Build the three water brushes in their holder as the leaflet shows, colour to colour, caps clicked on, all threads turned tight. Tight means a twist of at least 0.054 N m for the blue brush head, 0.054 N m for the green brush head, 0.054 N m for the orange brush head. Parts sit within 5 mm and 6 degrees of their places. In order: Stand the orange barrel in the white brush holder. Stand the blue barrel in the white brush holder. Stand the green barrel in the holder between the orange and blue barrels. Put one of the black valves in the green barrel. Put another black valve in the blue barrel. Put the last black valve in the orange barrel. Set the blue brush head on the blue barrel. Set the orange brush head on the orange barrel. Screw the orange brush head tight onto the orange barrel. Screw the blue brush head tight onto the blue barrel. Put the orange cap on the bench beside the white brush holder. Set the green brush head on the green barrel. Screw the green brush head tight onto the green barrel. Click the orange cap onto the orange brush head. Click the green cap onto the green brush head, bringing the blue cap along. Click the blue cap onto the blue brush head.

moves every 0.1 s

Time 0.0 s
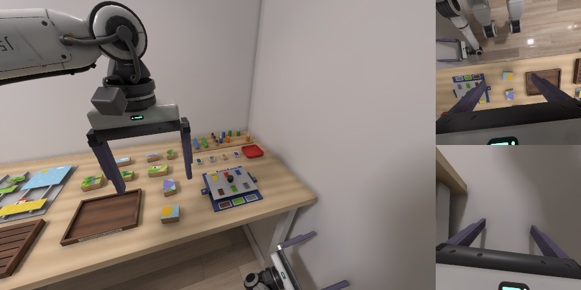C532 R595640312588455516530526408128e553614255 L470561313500600500405500468128e415504263 E480532

hold
E507500
E526502
E553504
E584506
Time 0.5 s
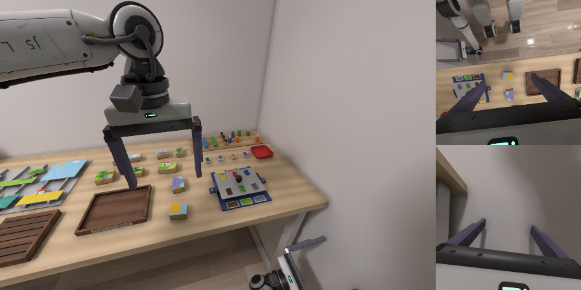C532 R602640303589455508522526406128e555614250 L479560316500600500403500477128e419504271 E486532

E612508
E636509
E652510
E661511
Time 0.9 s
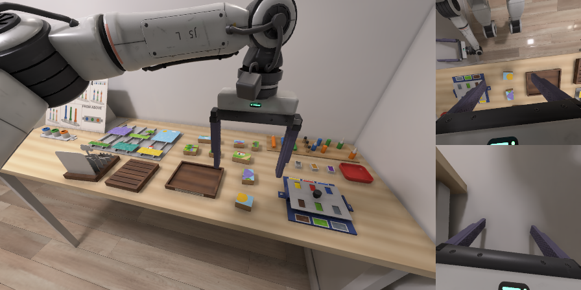C534 R628639242580455461470526408128e560613220 L528560316500600500405500530128e454503308 E517534

E662511
E655510
E640509
E618508
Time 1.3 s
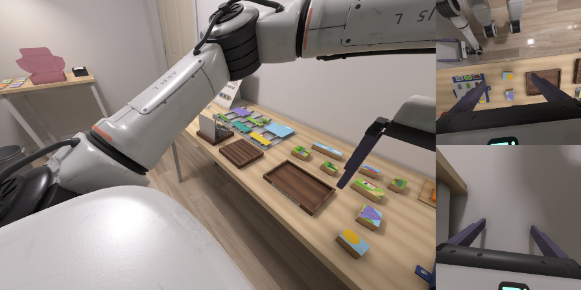C537 R609638160538455419419526448128e543612186 L579558281500600500445500584128e517502322 E556537

E591506
E558504
hold
hold
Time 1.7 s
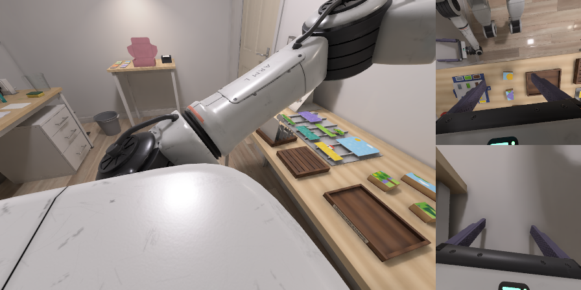C538 R583638131510455411407526476128e528612176 L592558255500600500474500597128e546501313 E574538

hold
hold
hold
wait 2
E493500
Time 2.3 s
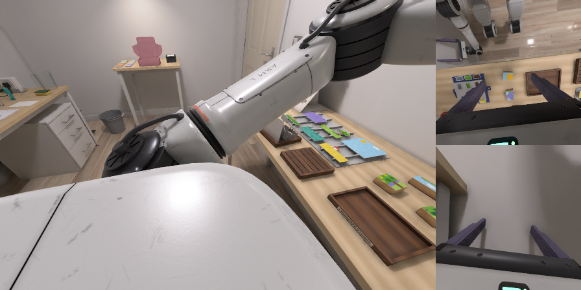C538 R582638130509455411406526477128e528612176 L592558254500600500475500597128e547501313 E575538

E473500
E445500
E413500
E385500
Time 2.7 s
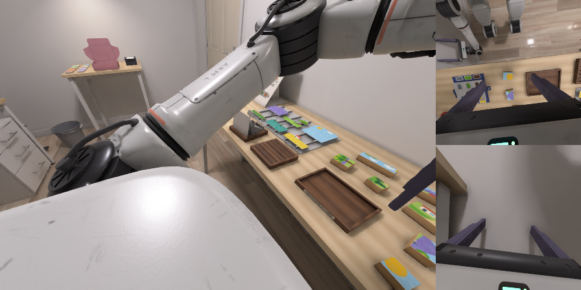C538 R599638147526455415412526459128e537612182 L586558270500600500457500590128e530501319 E564538

E362500
E347500
E341500
E344500
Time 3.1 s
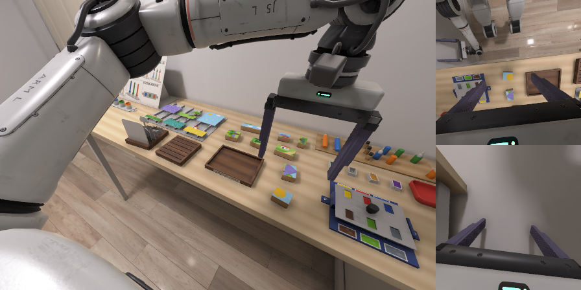C538 R629638230576455453461526412128e559612215 L537558314500600500408500540128e463501314 E523538

E356500
E376500
E403500
E436500
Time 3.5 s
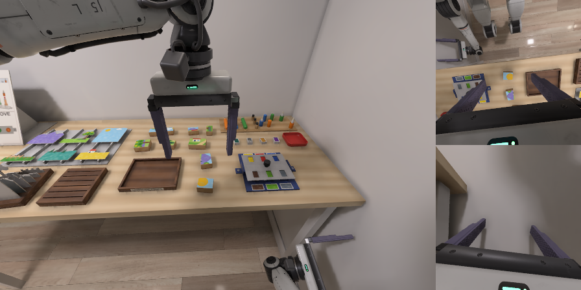C538 R611638292589455497510526404128e558612245 L489558319500600500401500488128e425501282 E493538

hold
hold
hold
hold
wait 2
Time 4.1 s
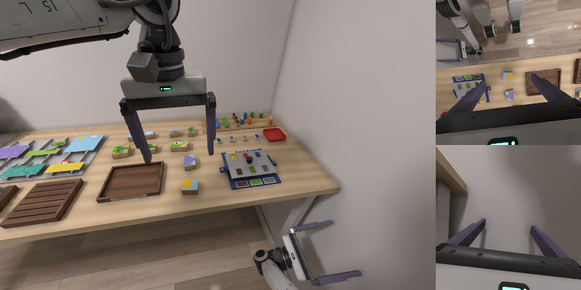C538 R605638300589455504518526405128e556612249 L482558318500600500402500481128e421501275 E488538

hold
R499496500497500498500 L496499502498492499460
R498491500494500497500 L490498505496482499460
R497486499491501495500 L482499510493469497460
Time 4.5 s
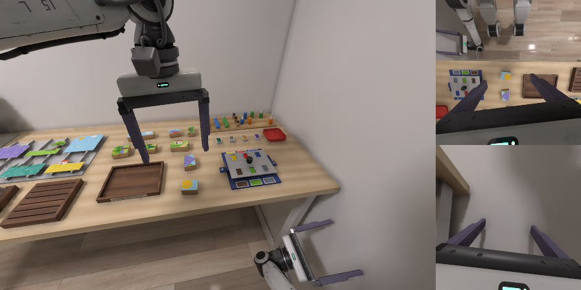C538 R605635300588453507518520404128e557612246 L479557319502600496407500463111e420502275 E488538

R495482499489501492460 L476501513491458494460
R493475498486501489460e504502474 L472503514490452492460
R491468497484502487460e504502467 L472504514491451491460
R488461496482503483500e509500463 L472504515494451489460
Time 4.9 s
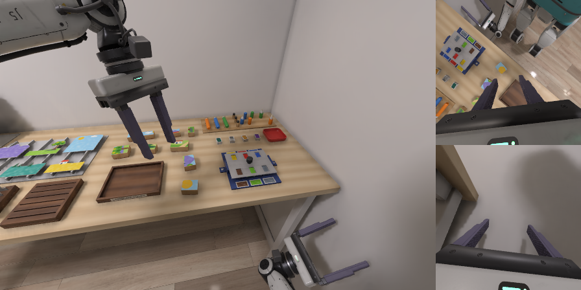C538 R602625299581443515517499401109e559613235 L469559325518598489447500415061e412505273 E488538

R486455495482503479460e511498461 L472505515496451488474
R483452495484503477460 L472505515498451488500e458506471
R480451495486503476460 L473505515501451488500e458504465
R478451496489502475460 L473505514503451488500e460505461
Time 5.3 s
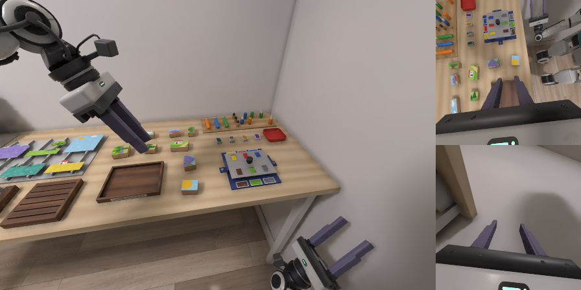C538 R594602297558424529505468405054e564612219 L455561332539591512528501404035e394508262 E488538

R476453496492502475469 L472506514505451488500e465504460
R473455497495502476500 L473506515507451490500
R472457497497502477500 L474505514508453491500
R473463497499502478500 L477506513509457493500
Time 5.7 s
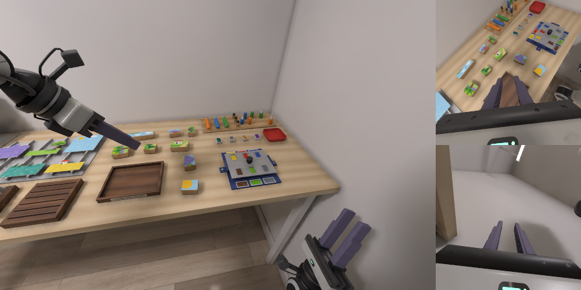C538 R582583296530411534490462408033e572608208 L443564338530583548584500446035e381509245 E488538

R473467497501501480500 L480506512509461495500
R472468498502501480500 L483506510508465497500
R468466496504502479500 L486505508507472498500
R464465495507502478500 L490504505505481499500
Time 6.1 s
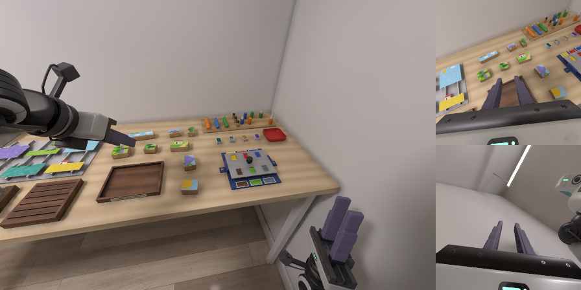C538 R571570294506405530478469407033e578606205 L437566342509576565599500486035e381506242 E488538

R461465494509502479500e518498505 L495503503502491499500
R460466492511503480500 Le502496501
R459468491514503481500 L500500500500499500500
R460469489516503482500
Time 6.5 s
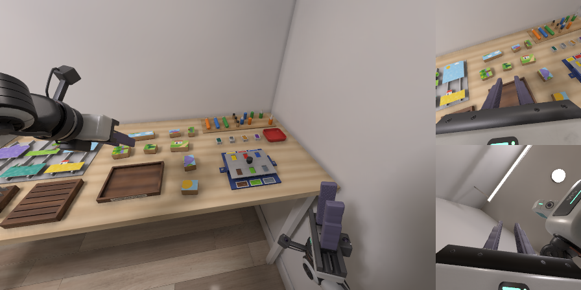C538 R551554291474404511467498406033e584606210 L436567342504574567600500495035e383504243 E488538

R460469488519504484500
R459470487522504485500
R458471485524503487500
R458474485526503489500
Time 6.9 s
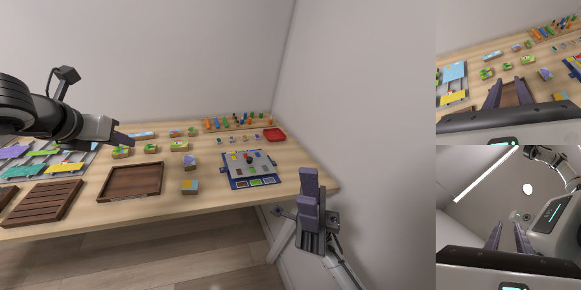C538 R535542285457411486465531412033e586609223 L436567342504574567600500495035e383504243 E488538

R457477487528502490500e491507555
R455481490528502489500e489502563
R453487495528501488500e490495568
R452493502527501487500e491486571
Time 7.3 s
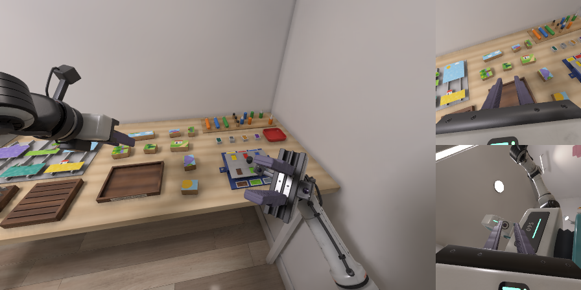C538 R513533281442437449473574439033e582610250 L436567342504574567600500495035e383504243 E488538

R451499510526502484500e491478571
R452504517524503482500
R454508524521505480500
R458511530519507478500
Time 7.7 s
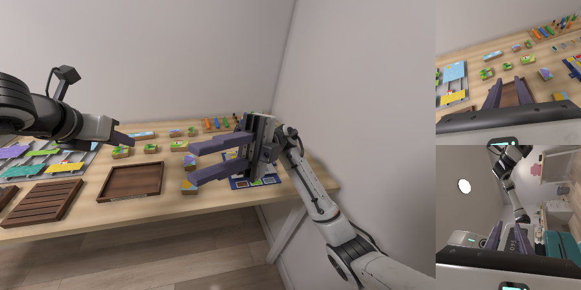C538 R493536289427476436494595470033e578598279 L436567342504574567600500495035e383504243 E488538

R463514536518508477500
R468516540518509477500
R474518542518511477500e496456536
R480519542518512477500e496458529
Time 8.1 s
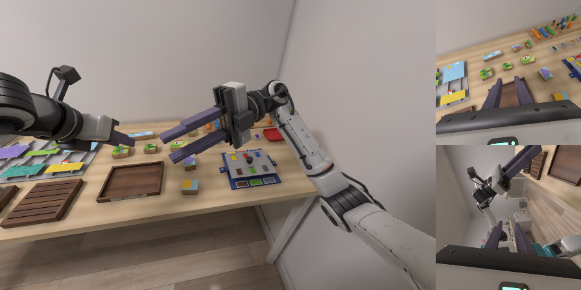C538 R480542306418519446525597497033e576579298 L436567342504574567600500495035e383504243 E488538

R487519542518511477500
R494519540519510477500
R501519537519509476500
R505519534520508477500
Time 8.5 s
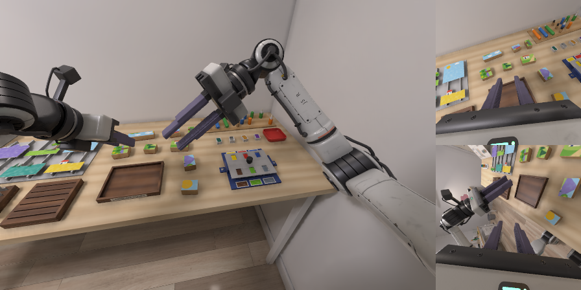C538 R478551323426559468557580517033e575560308 L436567342504574567600500495035e383504243 E488538

R509518531521506477500
R513518528521505477500
R516516526521503477500
R518515525521502477500
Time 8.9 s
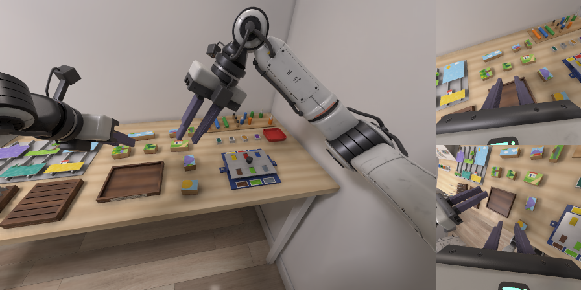C538 R483558333447584492579552532033e572545312 L436567342504574567600500495035e383504243 E488538

R520514526521502477500e496469503
R521513526520502478500e501468501 Le500500500
R520510526517503482500e500476500
R516507523514503486500
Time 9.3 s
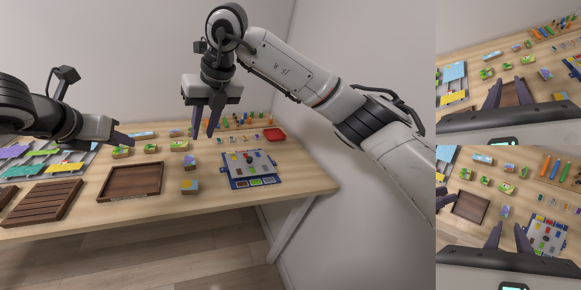C538 R493563346479595523591511539033e572533312 L436567342504574567600500495035e383504243 E488538

R511505519511503490500
R507503513507502494500
R504502506
hold
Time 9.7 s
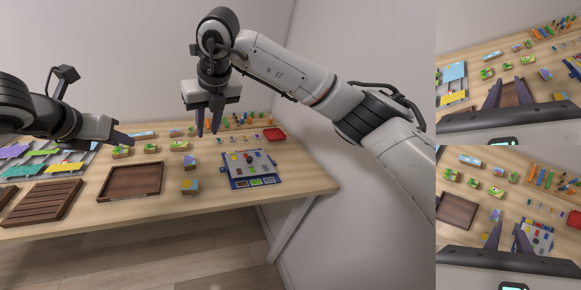C538 R495564351487594531593500537033e570531312 L436567342504574567600500495035e383504243 E488538

R500500500500500500500
R500500500
Re501495500
Re506482498
R499500500e511470495
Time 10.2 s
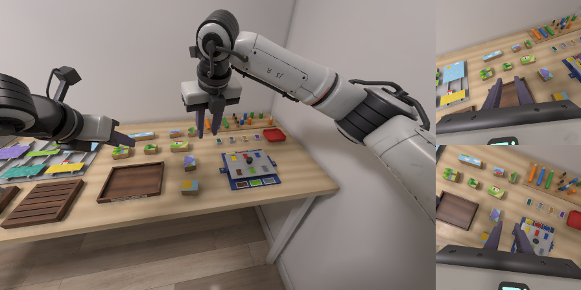C538 R495565351487594531593500538033e572528312 L436567342504574567600500495035e383504243 E488538

Re510466493
Re507466492
R500500500500500500500e506466490
Re503467489
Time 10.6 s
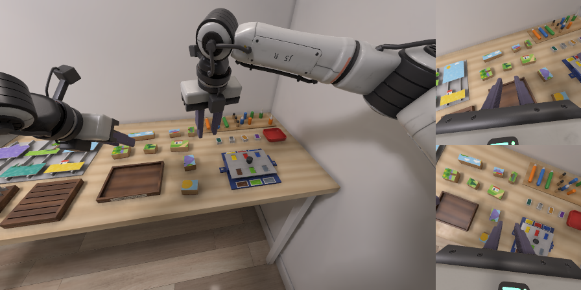C538 R495565351487594532593500537033e575513308 L436567342504574567600500495035e383504243 E488538

R500499499e500467488
Re498468486
Re495468485
R500500500e493470484
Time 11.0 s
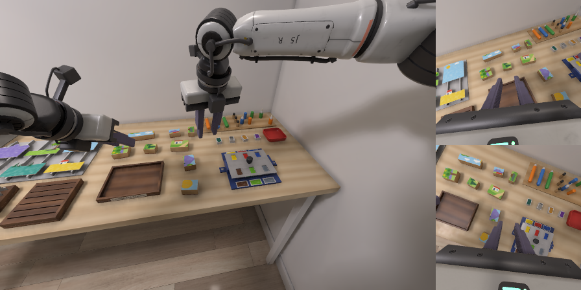C538 R495565351487594532593500537033e574499303 L436567342504574567600500495035e383504243 E488538

Re491470483
Re488472482
Re486473481
Re484476481
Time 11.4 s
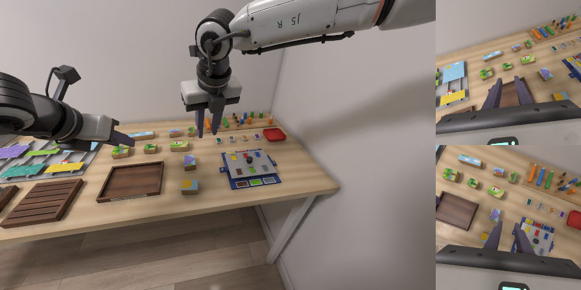C538 R495565351487594532593500537033e569486295 L436567342504574567600500495035e383504243 E488538

Re482478480
Re482481482
hold
hold
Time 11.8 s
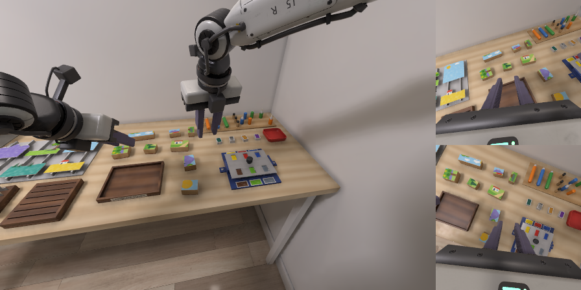C538 R495564351487594532593500537033e562479288 L436567342504574567600500495035e383504243 E488538

R501501500
hold
R500500500
B502500498
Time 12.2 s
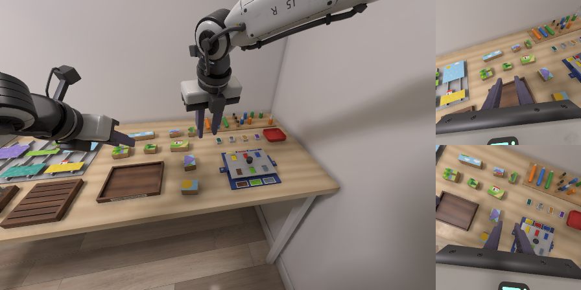C538 R495565351487594532593500537033e562479288 L436567342504574567600500495035e383504243 E488538

B512500491
B526500481
L500502503 B540499470
R501502503 B551498462
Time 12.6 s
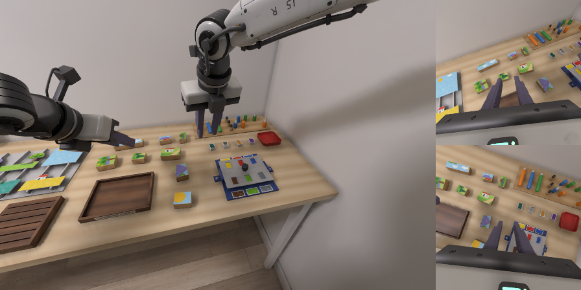C538 R495565351487594532593500537033e562479286 L436567342504574567600500495035e383504239 E488538

B557498457
L501500501 B558498456
B554498459
B546498465
